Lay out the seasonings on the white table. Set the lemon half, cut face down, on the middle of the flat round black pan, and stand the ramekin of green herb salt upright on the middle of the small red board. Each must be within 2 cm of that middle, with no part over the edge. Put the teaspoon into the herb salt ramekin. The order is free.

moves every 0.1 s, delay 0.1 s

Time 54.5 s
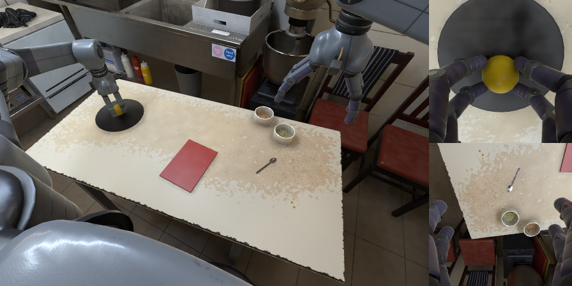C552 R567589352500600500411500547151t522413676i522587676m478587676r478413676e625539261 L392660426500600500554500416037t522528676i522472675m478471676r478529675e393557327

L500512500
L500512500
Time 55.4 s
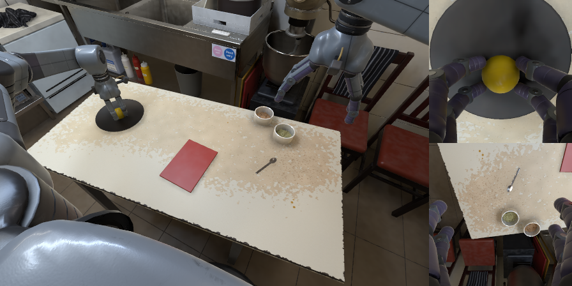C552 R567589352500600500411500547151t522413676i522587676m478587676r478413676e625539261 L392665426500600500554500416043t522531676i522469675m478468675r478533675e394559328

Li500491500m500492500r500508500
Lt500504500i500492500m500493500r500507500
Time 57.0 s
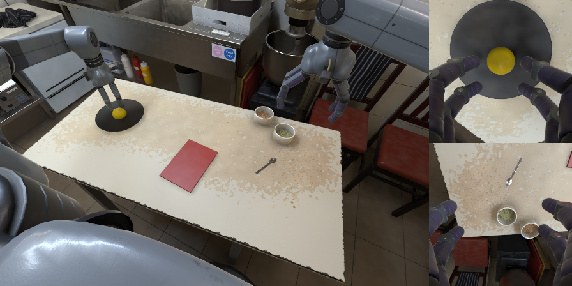C552 R570605365500600499407500537118t522429676i522566676m478566676r478434676e618546270 L392644426500600501554501416056t522538676i522462676m478462676r478538676e388553322

R506538532502493500500t500508500i500489500m500489500r500511500 L500449500
R506539532502493499500t500508500i500496500m500496500r500504500 L500454500
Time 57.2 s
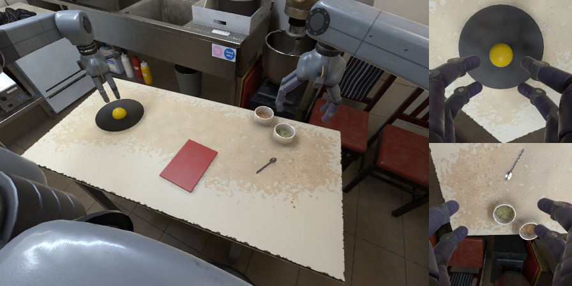C552 R571613372499600499405500532107t522433676i522560676m478560676r478440676e614550274 L392632426500600501554501416056t522538676i522462676m478462676r478538676e386551320

R506540531502493499500t500508500i500496500m500496500r500504500 L501460500
R505542528502493500500t500508500e478517517 L500471500
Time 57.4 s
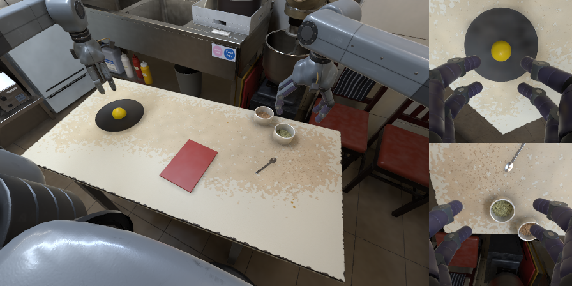C552 R573622379500600499404500527098t522439676i522556676m478556676r478444676e608554279 L392623426500600501554501416056t522538676i522462676m478462676r478538676e386550320

R505543524501493500500t500503500i500489499m500489499r500511499e478518513 L500481500
R503541518502493499500i500499500m500499500r500501500e482518510 L500490500
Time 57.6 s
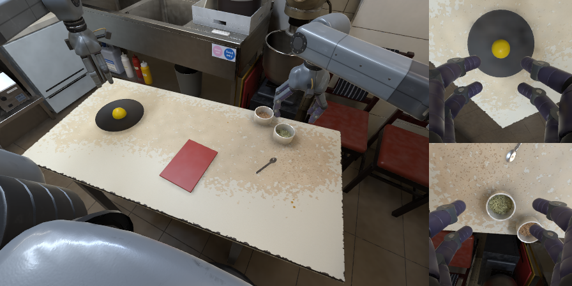C552 R574630385500600499402500522092t522443676i522555676m478555676r478445676e603558282 L392617426500600500554500416056t522538676i522462676m478462676r478538676e386549320

R502537511502494499500t500502500i500495500m500495500r500505500e486517508
R502530506501496500500i500504500m500504500r500496500e491512503
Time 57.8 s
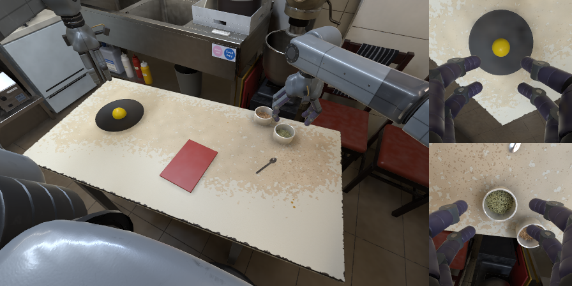C552 R574640388500600500401500517088t522443676i522551676m478551676r478449676e599562284 L392616426500600500554500416056t522538676i522462676m478462676r478538676e386549320

R501520503501497500500e496507500
R500510501e499505499
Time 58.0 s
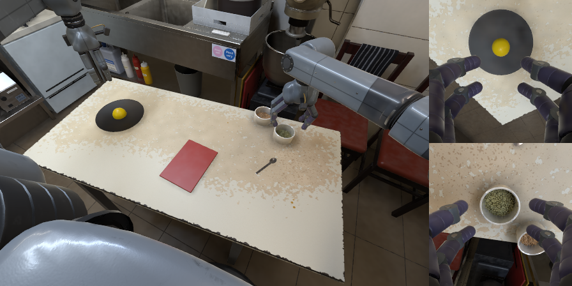C552 R575646389500600500401500514087t522445676i522551676m478551676r478449676e598564285 L392616426500600500554500416056t522538676i522462676m478462676r478538676e386549320

R500503500
hold
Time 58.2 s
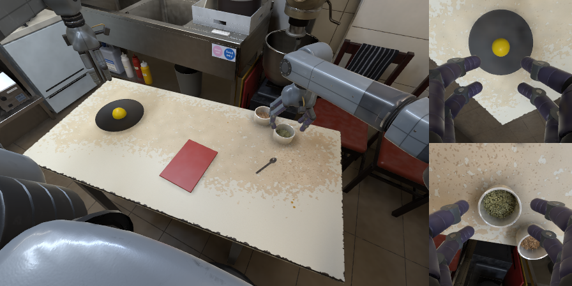C552 R575647390500600500401500513088t522446676i522553676m478553676r478447676e598564285 L392616426500600500554500416056t522538676i522462676m478462676r478538676e386549320

hold
R500509500
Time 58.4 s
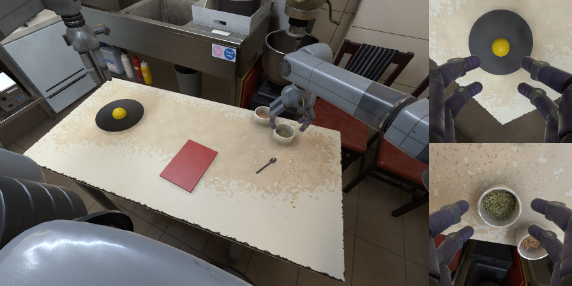C552 R575647390500600500401500513088t522446676i522553676m478553676r478447676e598564285 L392616426500600500554500416056t522538676i522462676m478462676r478538676e386549320

R501519500
R501528499
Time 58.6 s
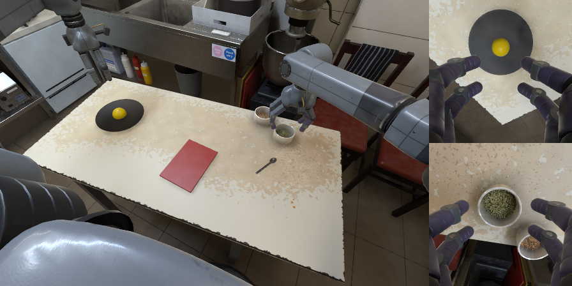C552 R575650390500600500401500513089t522446676i522553676m478553676r478447676e597566285 L392616426500600500554500416056t522538676i522462676m478462676r478538676e386549320

R501530500t500504500i500496500m500496500r500504500
R499525500t500510500i500495500m500495500r500505500
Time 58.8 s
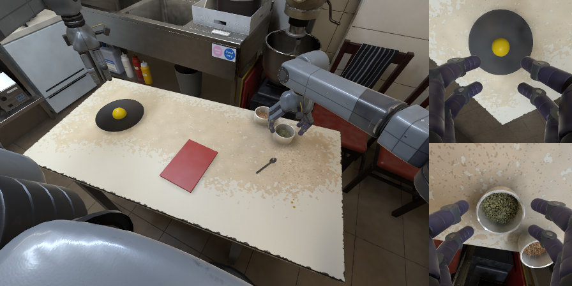C552 R575657389500600500401500513088t522446676i522553676m478553676r478447676e595570285 L392616426500600500554500416056t522538676i522462676m478462676r478538676e386549320

R500516500501500500500t500504500i500495500m500495500r500505500
R500508500t500505499i500495500m500495500r500505500
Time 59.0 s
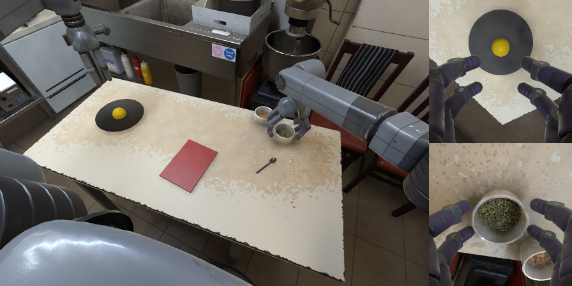C552 R575662390500600500401500513079t522452676i522550676m478550676r478450676e594572285 L392616426500600500554500416056t522538676i522462676m478462676r478538676e386549320

Rt500501499i500499500m500499500r500501500
Rt500506500i500493500m500493500r500507500
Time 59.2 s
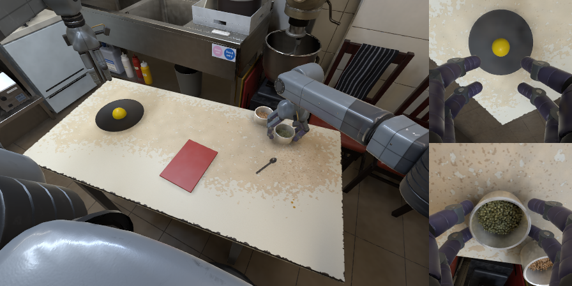C552 R575663390500600501401500513076t522453676i522548676m478548676r478452676e594572285 L392616426500600500554500416056t522538676i522462676m478462676r478538676e386549320

Rt500503500i500497500m500497500r500503500
Rt500510500i500489500m500489500r500511500
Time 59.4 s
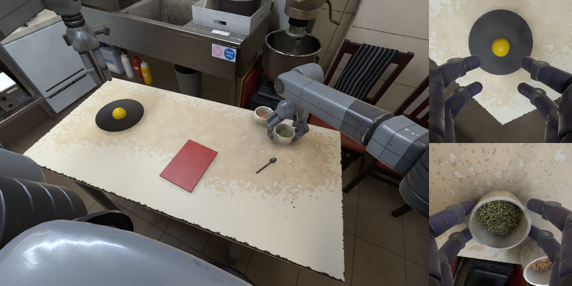C552 R575663390500600501401500513071t522456676i522546676m478546676r478454676e594572285 L392616426500600500554500416056t522538676i522462676m478462676r478538676e386549320

Rt500511500i500488500m500488500r500499500
Rt500503500i500499500m500497500r500501500
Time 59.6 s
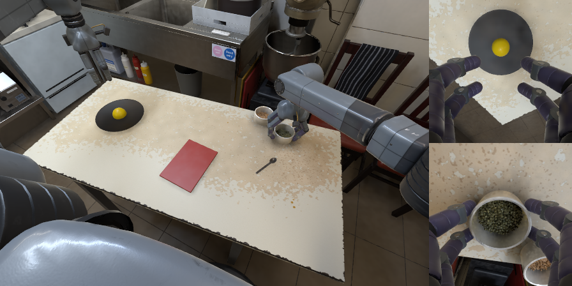C552 R575663390500600501401500513065t522459676i522543676m478542676r478456676e594572285 L392616426500600500554500416056t522538676i522462676m478462676r478538676e386549320

Rt500505498i500491498m500492498r500510498
Rt500511497i500483496m500484496r500521496
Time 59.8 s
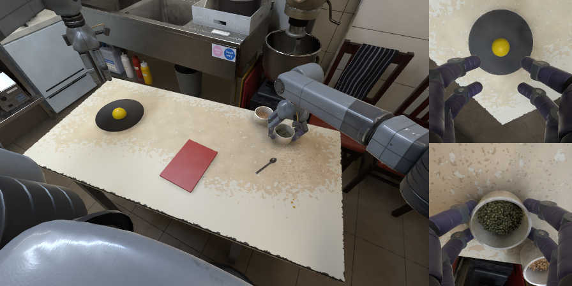C552 R575663390500600501401500513064t522459676i522543676m478541676r478455676e594572285 L392616426500600500554500416056t522538676i522462676m478462676r478538676e386549320

Rt500516496i500476494m500477494r500526494
Rm500478495r500525495
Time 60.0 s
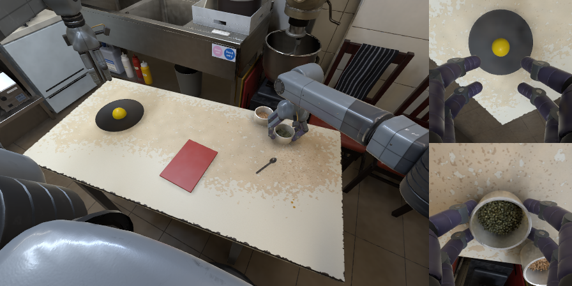C552 R575663390500600501401500513062t522460675i522541676m478540676r478457675e594572285 L392616426500600500554500416056t522538676i522462676m478462676r478538676e386549320

Rr500524495
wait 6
R501491499
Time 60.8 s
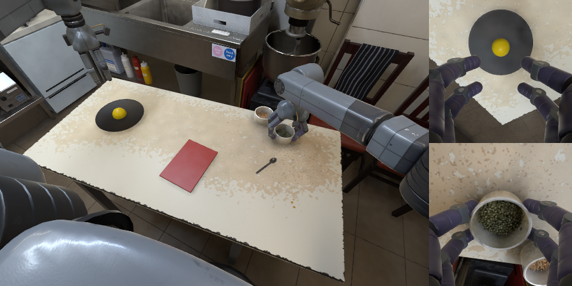C552 R575663390500600501401500513061t523460675i522541675m478540675r478457675e594572285 L392616426500600500554500416056t522538676i522462676m478462676r478538676e386549320

R500483499e506489500
R499472499
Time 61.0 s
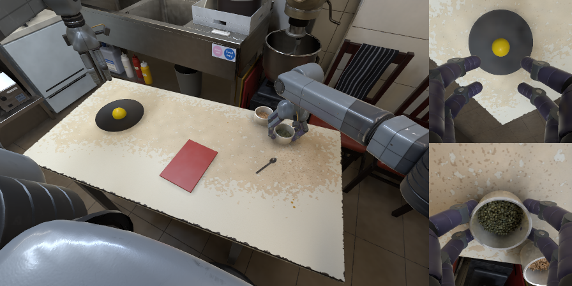C552 R575661389500600501401500513061t523460675i522541675m478540675r478457675e596570285 L392616426500600500554500416056t522538676i522462676m478462676r478538676e386549320

R496466498
R489466496
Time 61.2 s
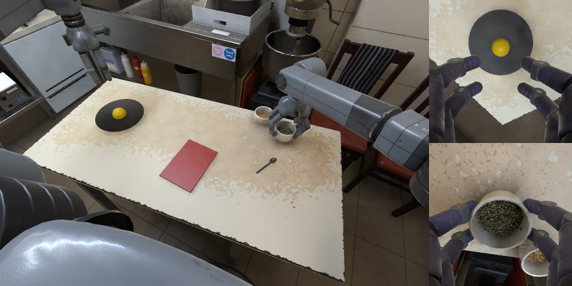C552 R574654389500600501401500513061t523460675i522541675m478540675r478457675e598567284 L392616426500600500554500416056t522538676i522462676m478462676r478538676e386549320

R481472493
R469482489
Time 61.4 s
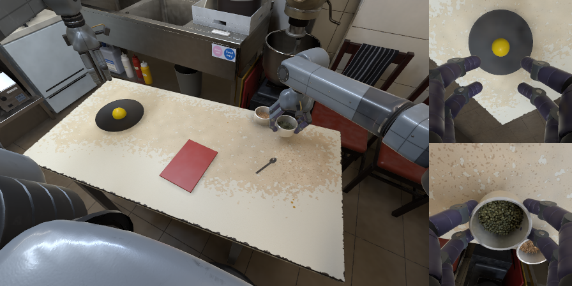C552 R571647388500600501401500514061t523460675i522541675m478540675r478457675e599564284 L392616426500600500554500416056t522538676i522462676m478462676r478538676e386549320

R460491486e500493501
R453496484e496495503
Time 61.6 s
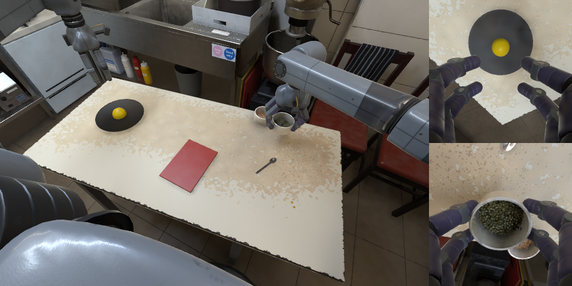C552 R564644386500600501401500513061t523460675i522541675m478540675r478457675e600563284 L392616426500600500554500416056t522538676i522462676m478462676r478538676e386549320

R450497482e494497504
R447500481
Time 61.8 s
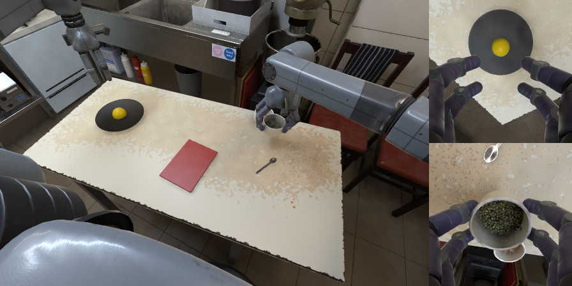C552 R553644382500600501401500514061t523460675i522541675m478540675r478457675e599562284 L392616426500600500554500416056t522538676i522462676m478462676r478538676e386549320

R448500482
R448499482
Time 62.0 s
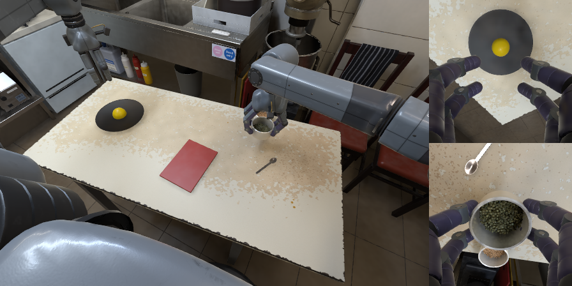C552 R542644378500600501401500513061t523460675i522541675m478540675r478457675e596563286 L392616426500600500554500416056t522538676i522462676m478462676r478538676e386549320

R448499482
R449499481e482500508
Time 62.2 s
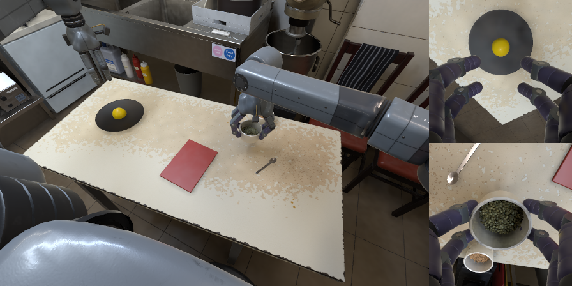C552 R530644374500600501401500514061t523460675i522541675m478540675r478457675e593563287 L392616426500600500554500416056t522538676i522462676m478462676r478538676e386549320

R449499481e480497509
R448499482
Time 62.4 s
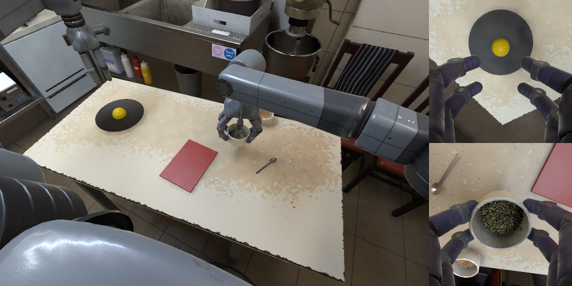C552 R519644370500600501401500514061t523460675i522541675m478540675r478457675e588563289 L392616426500600500554500416056t522538676i522462676m478462676r478538676e386550320

R448499482
R449499482
